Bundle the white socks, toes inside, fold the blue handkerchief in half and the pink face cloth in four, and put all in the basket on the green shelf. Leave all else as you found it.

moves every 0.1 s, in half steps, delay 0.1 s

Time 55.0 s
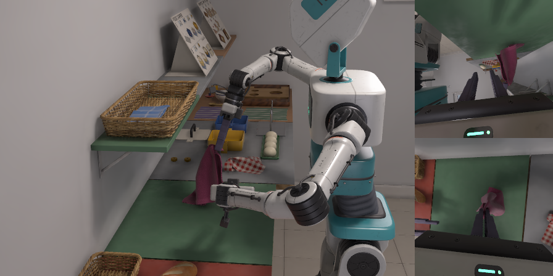C519 R504669710470594483523525594006e568604783 L520690655517537591402500519036e554645537

R514400470487520493500e502454487
R510408478490520495500
R506416486490516495500
R502430493492512494500
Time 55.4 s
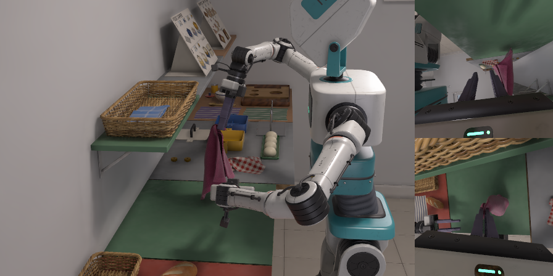C519 R507649705471593479537531587006e568595781 L520690655517537591402500519036e554645537

R499446498494510495500
R500470500
hold
hold
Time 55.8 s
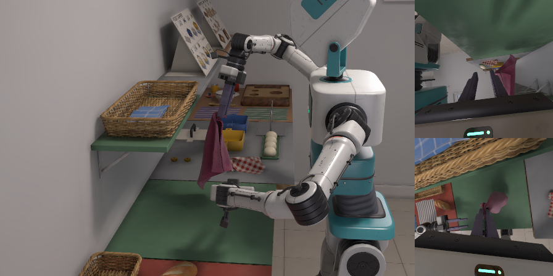C519 R507641705472593478542532585006e569593780 L520690655517537591402500519036e554645537

hold
R500500500
hold
hold
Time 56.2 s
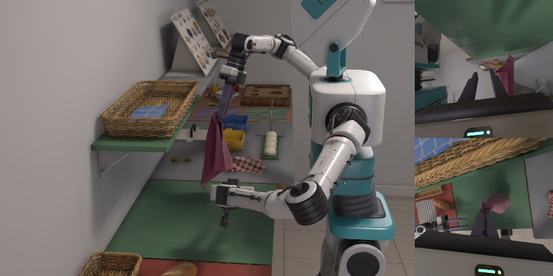C519 R507641705472593478542532585006e569593780 L520690655517537591402500519036e554645537

hold
hold
hold
hold
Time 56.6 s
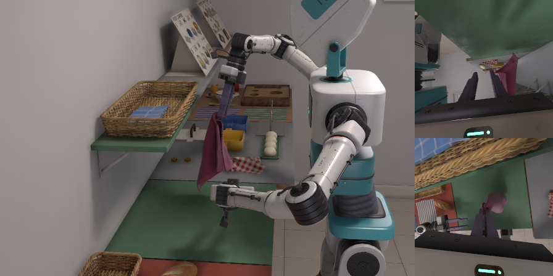C519 R507641705472593478542532585006e569593780 L520690655517537591402500519036e554645537

hold
hold
hold
hold
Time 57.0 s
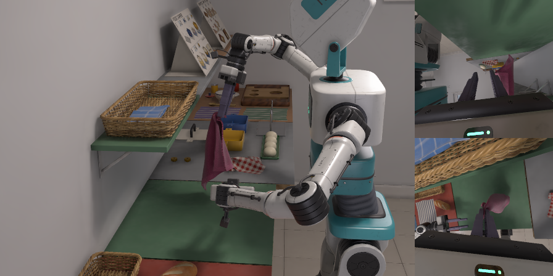C519 R507641705472593478542532585006e569593780 L520690655517537591402500519036e554645537

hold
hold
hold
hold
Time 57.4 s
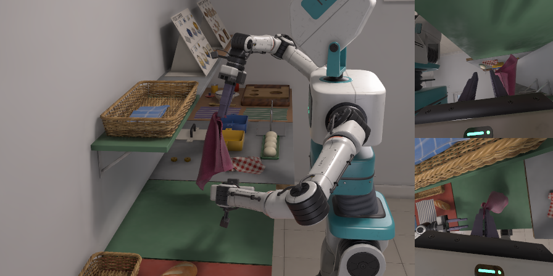C519 R507641705472593478542532585006e569593780 L520690655517537591402500519036e554645537

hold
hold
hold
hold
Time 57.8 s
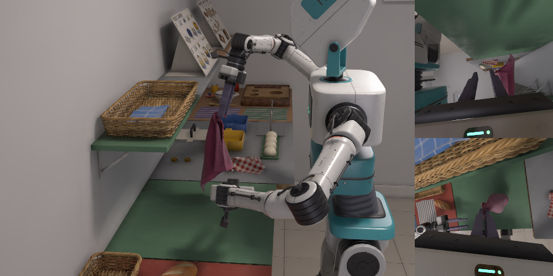C519 R507641705472593478542532585006e569593780 L520690655517537591402500519036e554645537

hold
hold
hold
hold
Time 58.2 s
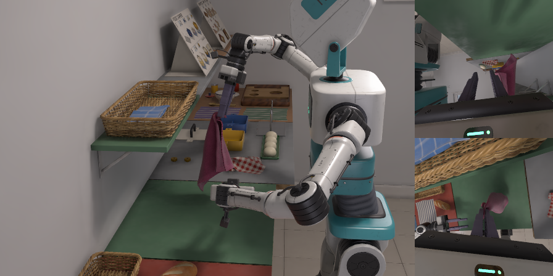C519 R507641705472593478542532585006e569593780 L520690655517537591402500519036e554645537

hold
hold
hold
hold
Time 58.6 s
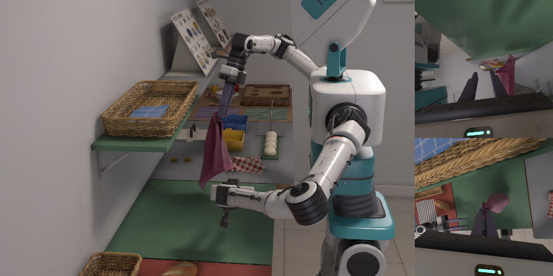C519 R507641705472593478542532585006e569593780 L520690655517537591402500519036e554645537

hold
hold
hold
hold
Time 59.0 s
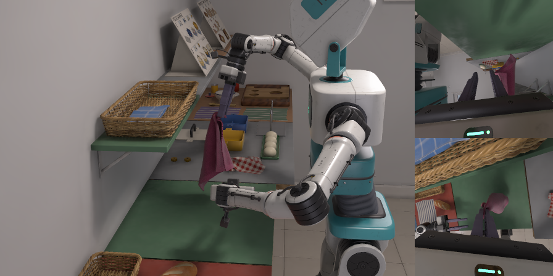C519 R507641705472593478542532585006e569593780 L520690655517537591402500519036e554645537

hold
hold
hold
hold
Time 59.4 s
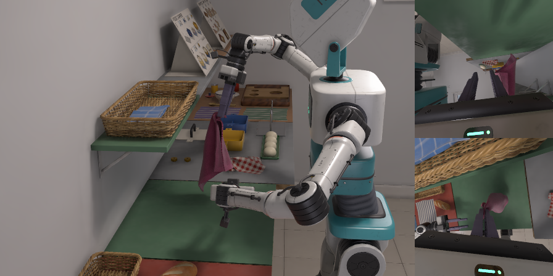C519 R507641705472593478542532585006e569593780 L520690655517537591402500519036e554645537

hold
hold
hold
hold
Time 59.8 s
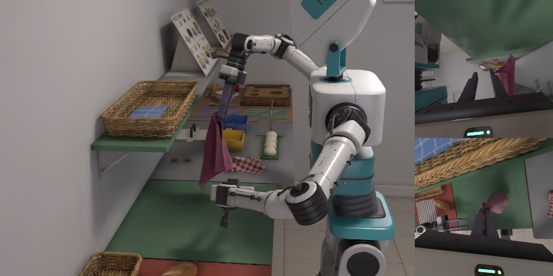C519 R507641705472593478542532585006e569593780 L520690655517537591402500519036e554645537

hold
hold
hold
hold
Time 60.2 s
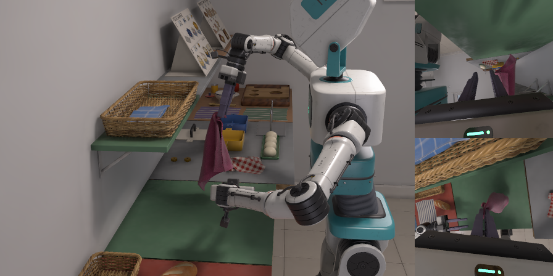C519 R507641705472593478542532585006e569593780 L520690655517537591402500519036e554645537

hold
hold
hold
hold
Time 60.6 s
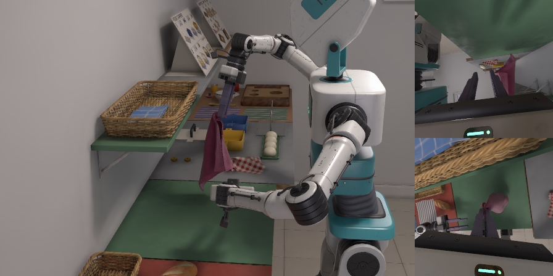C519 R507641705472593478542532585006e569593780 L520690655517537591402500519036e554645537

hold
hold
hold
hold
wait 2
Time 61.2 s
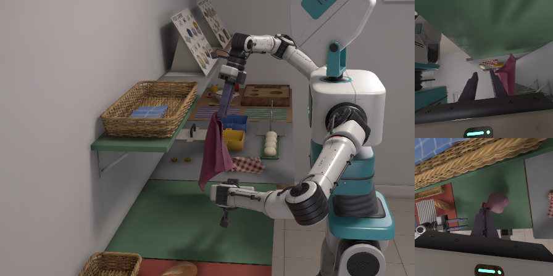C519 R507641705472593478542532585006e569593780 L520690655517537591402500519036e554645537

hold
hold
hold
L497500503
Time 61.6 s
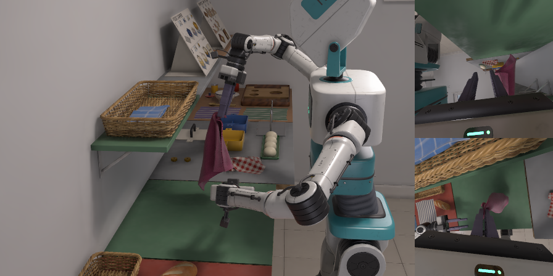C519 R507641705472593478542532585006e569593780 L520690655517537591402500519036e554645537

L483498518502504499500
L465494536504508499500
L446488555506512498500
L435486567508514498500
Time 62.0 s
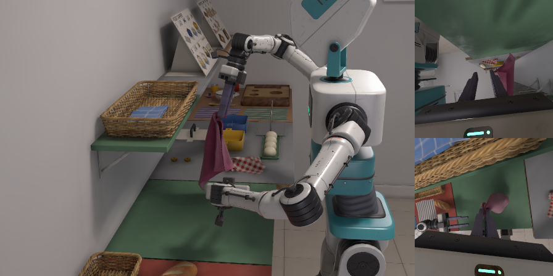C519 R507641705472593478542532585006e569593780 L514689660522535591403500523036e545650546

L433486572508514498500
L432486570508512498500e430516598
L437488566508512499500e438506597
L445492559506510500500
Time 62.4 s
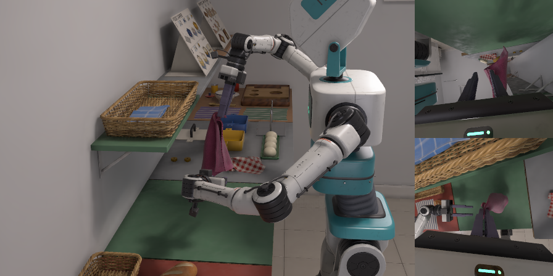C519 R507641705472593478542532585006e569593780 L500686676532529590406500534036e530654567

L468498546504504499500
L491502532
L502504514
L501502504
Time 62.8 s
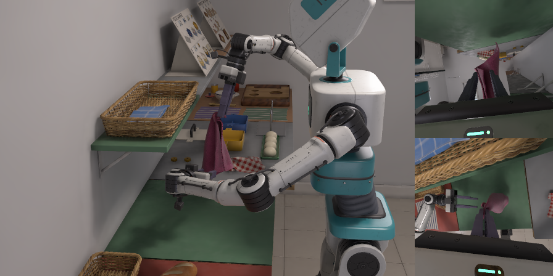C519 R507641705472593478542532585006e569593780 L495686685536526590407500538036e527656577

hold
L500502500500500500500
hold
L500500500
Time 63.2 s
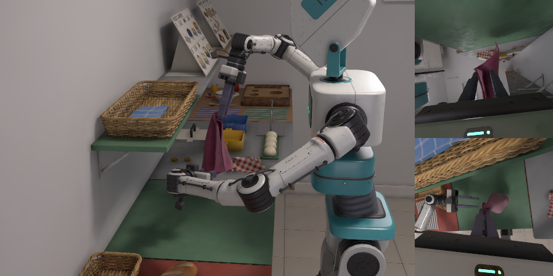C519 R507641705472593478542532585006e569593780 L495686685536526590407500537036e527656577

hold
hold
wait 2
L501500502
L511500515
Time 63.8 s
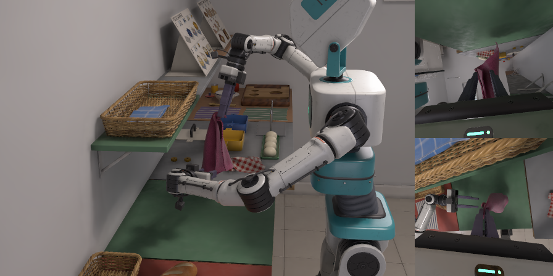C519 R507641705472593478542532585006e569593780 L495686685536526590407500537036e527656577

L522500529
L523502533
L518502532
L513502529
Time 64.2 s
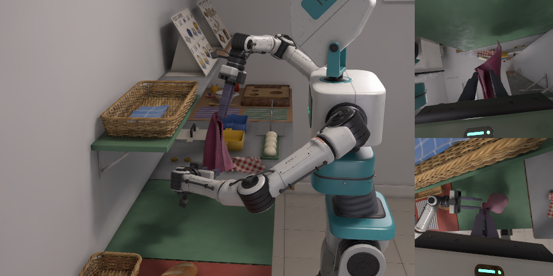C519 R507641705472593478542532585006e569593780 L499686691536526590407500537036e527657578

L511502528e497500511
L510502524e495498512
L509500520500500500464e497500511
L504498513e498500507
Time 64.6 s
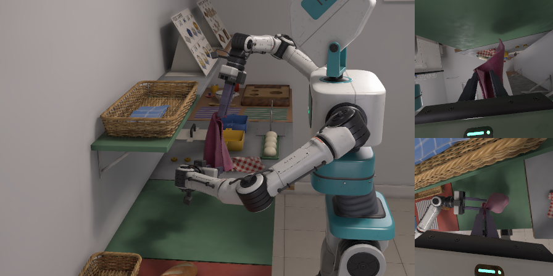C519 R507641705472593478542532585006e569593780 L501686697536526590407500537036e526657581

L502498506e499500503
L500498500e499498498
L499498498
L499496498
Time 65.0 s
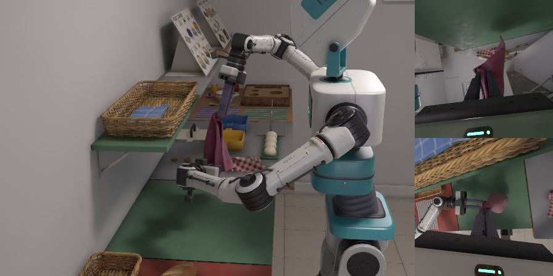C519 R507641705472593478542532585006e569593780 L502686698536526590407500537003e526657581

L500496500
hold
hold
hold
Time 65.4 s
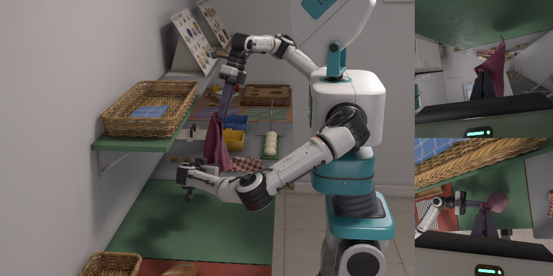C519 R507641705472593478542532585006e569593780 L502685698536526590407500537003e526657581

R521504502504486499500 L520492477485500500500
R545506503507472496500 L541482451468500504500
R562508503508462493500 L555472434456500506500
R568510504510456493500 L561470428451500505500e493394437
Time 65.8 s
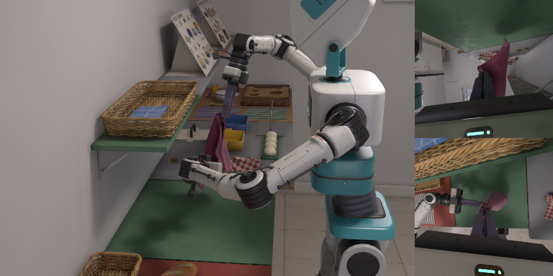C519 R513642705477595478530529591006e570594781 L507683691534541585407504536003e525646570

R570514503510454493500 L565470427449500504500e497392451
R571514500508454491500 L569468428449500504500e500396466
R575518497507454489500 L574466430449500504500e498400482
R578524496505454490500e509506508 L575464432447498504500e501404497
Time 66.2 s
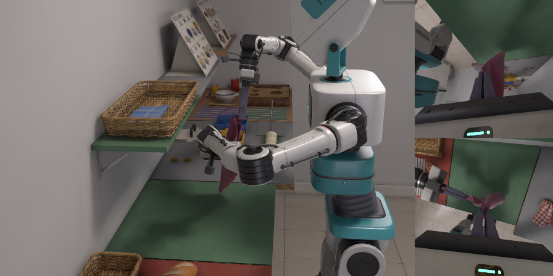C519 R529645705490597478499522598006e573596784 L522676675531570564406512532003e525623561

R581528491504454492500 L578462435447498506500e499406511
R582532489501454491500 L583460438447498506500e498406526
R581536485499454492500 L588458439447496506500e498408540
R581540483497454490500 L587460443450496507500e499410551
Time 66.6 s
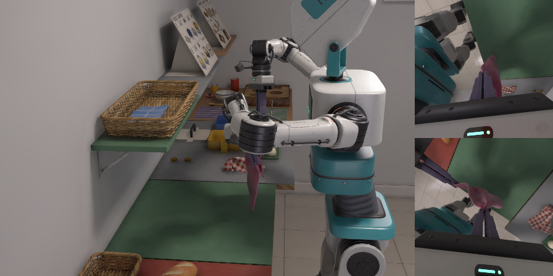C519 R547652703503598480466520592005e574598785 L539667661525591534404517523003e526602565

R575558485497458490500 L578484448454496508500e498426559
R562576489498466492500 L566514456460496506500e492450561
R536594493497480497500 L538556473475498502500e484492549
R508604498497492499500 L510590491489500499500e477526533
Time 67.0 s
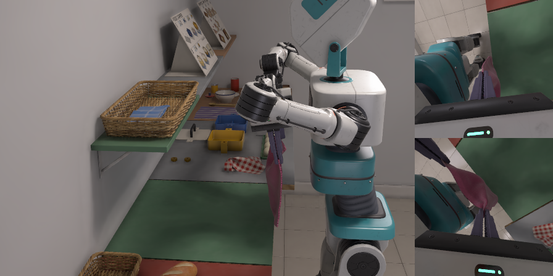C519 R561666700514597481443524579005e571605786 L555667651517598505402516514003e524592576

R487608500 L489606499498500501500e475546520
R471604503499500504500 L474602504501500504500e478552515
R444586507502500512500 L446586507503500510500e486542509
R418566511503502516500 L418566511502500514500e491528505
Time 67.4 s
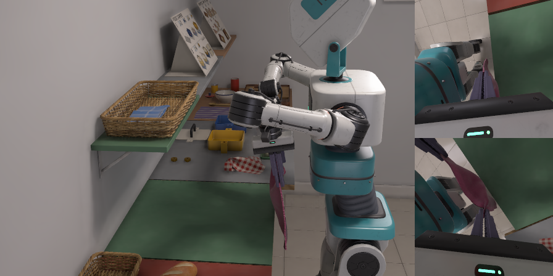C519 R558689700514597480441524577005e568616785 L551689651517599503402516514003e520602580

R399550513504502518500 L399552513504498518500e494524506
R394542515502502518500 L393542513502498518500e494518506
R394532515502502518500 L395532512502498518500e495512506
R397524514502502518500 L397524514504500518500e497510509
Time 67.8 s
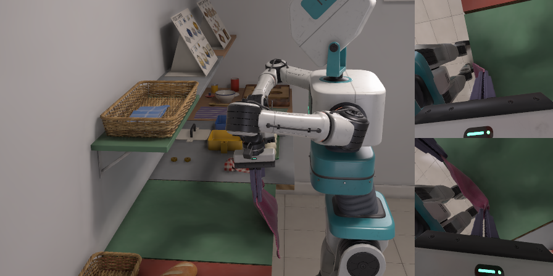C519 R536700703502598482440516578005e564619783 L529700654505600504401505514003e518607581

R399514511502502518500 L399516513504500518500
R401508512503502516500 L401508512504500518500
R403504512503502516500 L404504514503500516500
R407504511501500516500 L407502513503498516500
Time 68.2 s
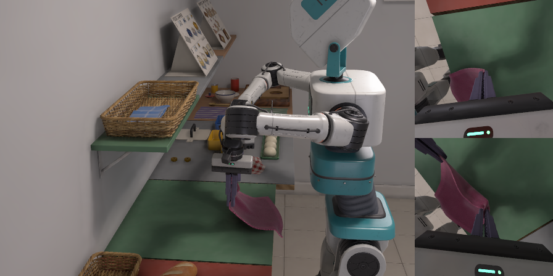C519 R514704706490598483440507579005e559621779 L507704657493600507401492514003e517609583

R416502512500500515500e482498483 L416502512500498515500e495502518
R430500510502502512500 L430502510502500512500e497500516
R458500505 L458500505501500508500
R486500502501500504500
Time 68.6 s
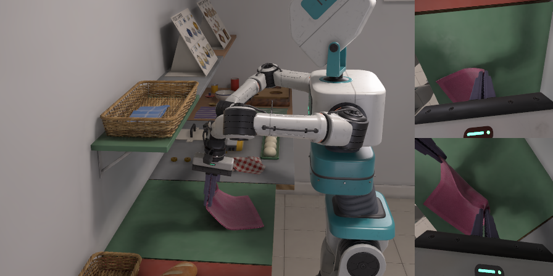C519 R497704708482597484440501580005e555621776 L491704659485599508402484513003e517610586

L500500500501500502500
hold
L500500500
hold
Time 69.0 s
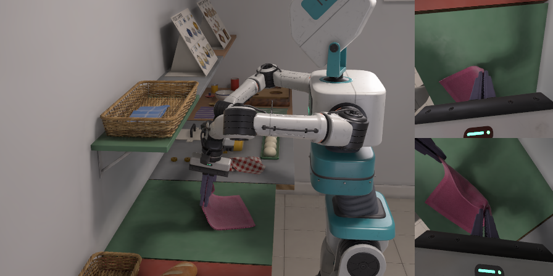C519 R497704709481597485440501580005e556621776 L490704659484598508402483513003e517610586

hold
hold
R510500499501490496500 L525500498499490498500
R521502502501482491500 L552502498499482492500
R533508506501476489500 L574506502500478487500
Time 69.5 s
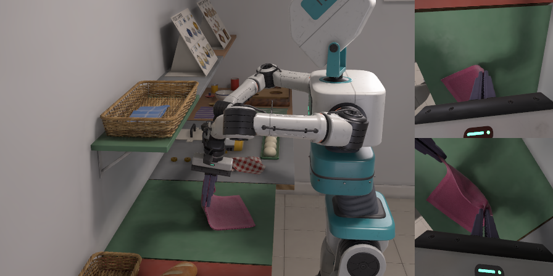C519 R499704709485598484434502576005e556621776 L495704659486599507401486507003e517610586

R543518510500474487500 L587516504500476485500e498502507
R550530513501476485500 L590530507500478487500e496510514
R554542517502480487500 L589542510500482487500e494520521
R554548519501484489500 L583548509501484489500
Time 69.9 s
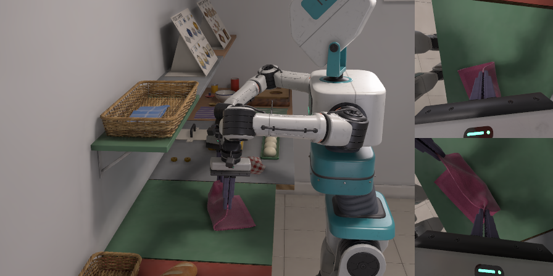C519 R509710711497599483423509563005e558624778 L515710660494600505401495491003e516612589

R550548518499486492500 L573548511501486491500
R541546516500490494500 L558546511500490494500
R531542513499492498500 L545542509501494496500
R526538511500494500500 L536538508502496499500
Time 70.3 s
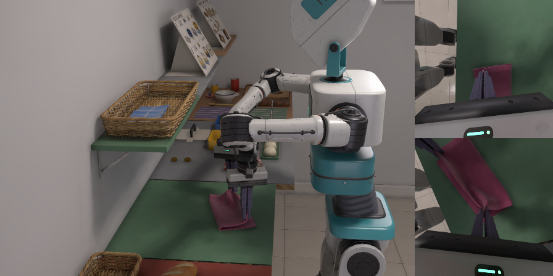C519 R518720715503598483419512557005e562628781 L528720662499600505401499483003e515619594

R521532508500496500521 L530532507500496500523
R513518507 L516518503
R505504503 L504504501
R500496500 L500496500
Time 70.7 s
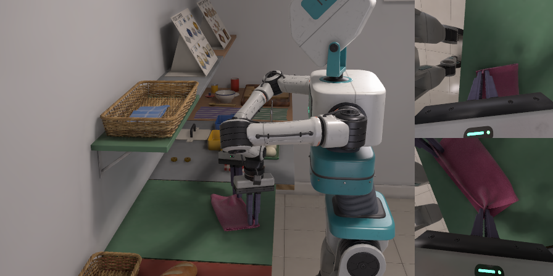C519 R522725716503598483418512555014e563630782 L532725663498600505402499482026e515622596

L500494500
R499494498 L500494500
R499492498 L500492500
R500494500
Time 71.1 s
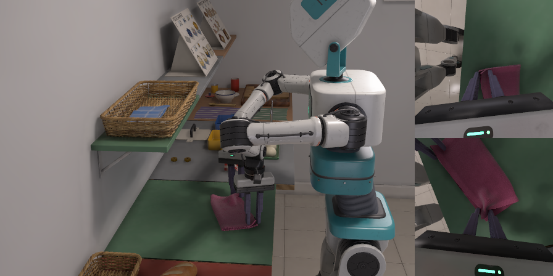C519 R522723716503598483418512555026e563629782 L532723663499600505402500481026e515621596

hold
hold
hold
R499476498500502500500 L498466494e501470491
R498454494502506499520 L495434483502500499500
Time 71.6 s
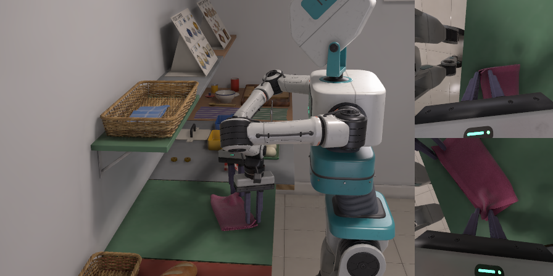C519 R522723716503598483418512555026e564628782 L532722663499600505402500481026e515619595

R493454477506520498500 L484434449504500499500
R490470455509536495500 L472450410506500498500
R484484442513548496500e442488449 L465460389507500496500
R483492438513554496500e440490442 L464464388507500496500
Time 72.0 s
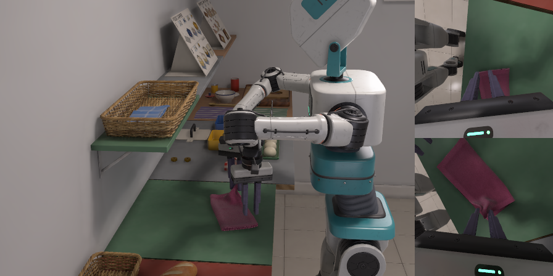C519 R520714709502599487430511571045e556625776 L527709649499600509402501481026e521611571

R484496438512556498500e442492437 L465464389508500498500
R484498438512556498500e448502435 L465466389508500498500
R484502444511550501500e455502437 L466466393506500498500
R487506452509542501500e463502443 L469472401504500499500
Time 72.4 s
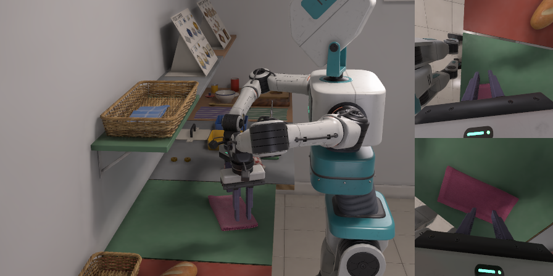C519 R516713696501600496465504594046e544624762 L519701625501599515402504482026e540610544

R493514471506526500500e478510463 L479492433503500497500e554512453
R496518487502512499500 L488510468
R497514497 L494514489
R500506500
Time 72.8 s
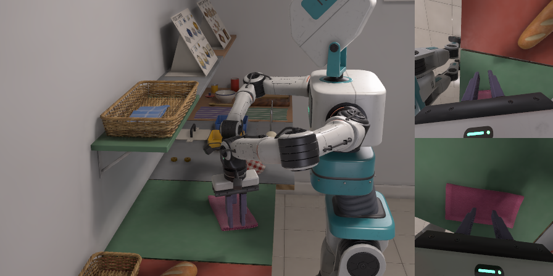C519 R514717690501600500481500598046e541626756 L515700613503598518402506482026e547612538

hold
hold
R500528500501502502500
R500552500
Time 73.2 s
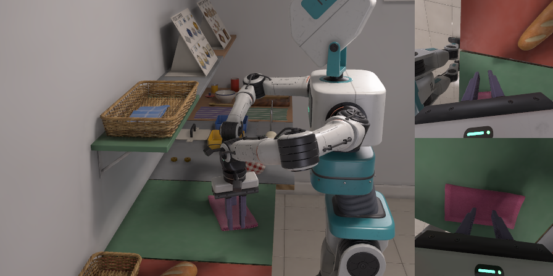C519 R514717690500600500482500598046e541628756 L515700613503598517402506482026e547612538

R500554500498500501500
R500538500498500501460
R499520503500500500460
R498512501500500500490
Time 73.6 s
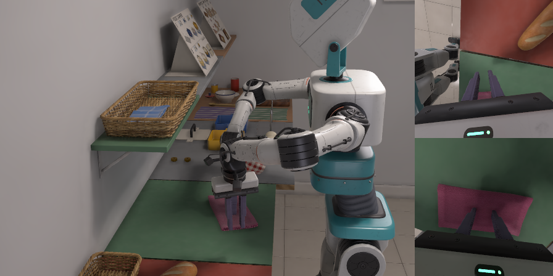C519 R514726690499600500482500598046e541632755 L515700613502598517402506482026e547612538

R496512501500500500490
R496512501500500500490
R499512503500500500490
R501512502500500500490
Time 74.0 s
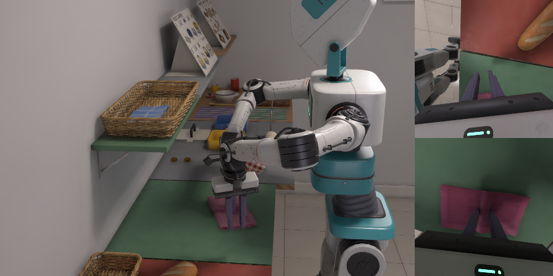C519 R514726690499600500482500598035e541632755 L515700613503598517402506482026e547612538

R501512502499500498490
R501512502501500497492
R501512502502500499490
R501512502500500500492
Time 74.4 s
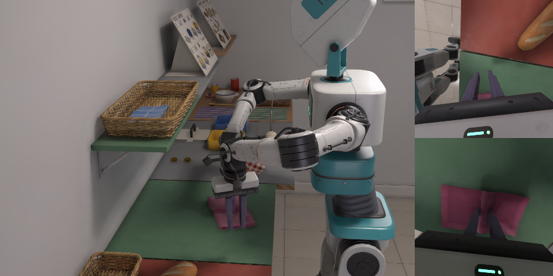C519 R513726690499600500482500598011e541632754 L515700613503598517402506482026e547612538

R501512504500500500495
R501512504500500500495
R501512504501500497494
R501512504501500497494
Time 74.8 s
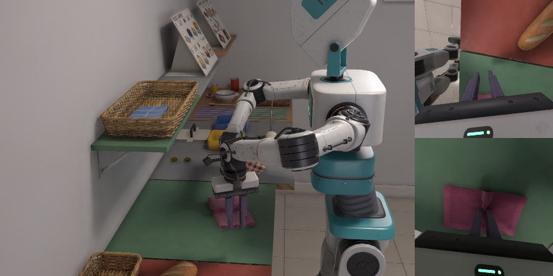C519 R513726690499600500482500598010e541632755 L515700613503598517402506482026e547612538

R501512504500500500495
R501512504500500500495
R501512504500502500495
hold
